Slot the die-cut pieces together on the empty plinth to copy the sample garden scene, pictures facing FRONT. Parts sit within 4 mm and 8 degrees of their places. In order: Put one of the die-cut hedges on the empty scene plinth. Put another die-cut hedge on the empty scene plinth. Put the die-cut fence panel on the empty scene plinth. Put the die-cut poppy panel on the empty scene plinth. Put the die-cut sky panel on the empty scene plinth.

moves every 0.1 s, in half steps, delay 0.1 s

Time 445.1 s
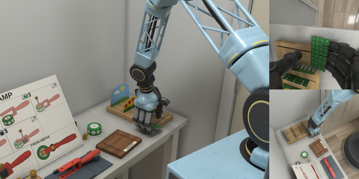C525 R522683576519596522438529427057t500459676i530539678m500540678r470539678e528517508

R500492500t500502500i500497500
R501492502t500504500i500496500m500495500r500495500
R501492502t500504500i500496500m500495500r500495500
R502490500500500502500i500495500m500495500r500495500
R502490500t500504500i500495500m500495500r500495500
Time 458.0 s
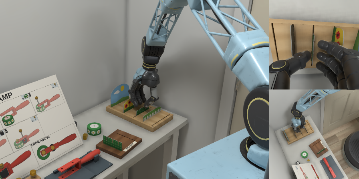C525 R513677605491599507424488564011t500482676i530517678m500516678r470516678e540528520

R499518496
R499526498
R500528500500502498500t500502500i500499500m500498500r500499500
R500522500i500499500m500499500
R500514500t500506498i500498499m500497499r500497499
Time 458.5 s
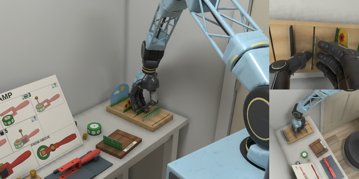C525 R513682605491599508424488564011t500482676i530516678m500516678r470516678e539530521

R502508500t500501500i500498500m500499500r500498500
Rt500503499i500499500m500498499
Rt500505498i500497499m500496499r500498499
Rt500511496i500494498m500493498r500494498
Rt500517492i500491496m500490496r500491496
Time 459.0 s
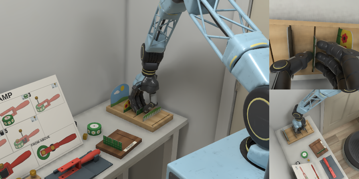C525 R513684605492599508424488564003t500486675i530514678m500513678r470514678e539532522

Rt500515492i500492497m500491496r500492497
Rt500515493i500492497m500490496r500492497
R500490500
R500480500i500493498
R500466500t500514493
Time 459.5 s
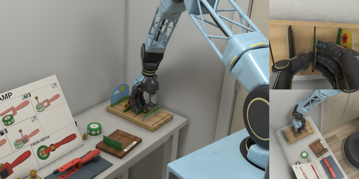C525 R513683605491599508424488564000t500491673i530511676m500510677r470511676e539531521

R500456500
R500458500
R500470498
R498486500
hold
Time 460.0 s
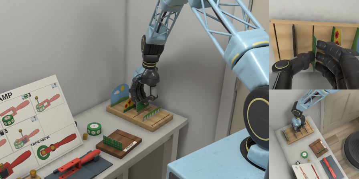C525 R513674605491599509424488564000t500491673i530511677m500511677r470511676e540525518

R500500500
hold
R500498500500498500500
R499490496500490502500
R496480491500482502500i500492496
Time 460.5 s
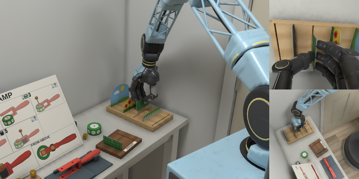C525 R513673605491599508423488563000t500491673i530511677m500511677r470511676e540525518

R495474480500474500500
R487476470500466500500
R484480463500464502500
R485486459500464502500
R485490459500464502500
